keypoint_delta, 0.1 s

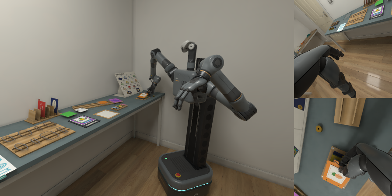R 2 410 1682, -71 36 -60, 17 92 35, 0, tips 17 42 122, 24 53 124, 6 52 124, -14 43 57. L 196 211 661, 0 100 0, 94 0 33, 96, tips 17 13 122, 29 -106 123, 6 -107 125, -18 -107 121. Base. Camera 1257, 1 27 96, 100 -3 0

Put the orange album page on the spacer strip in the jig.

R500501500t506533482i498479489m500481487r500499500 L500500500 B500500500
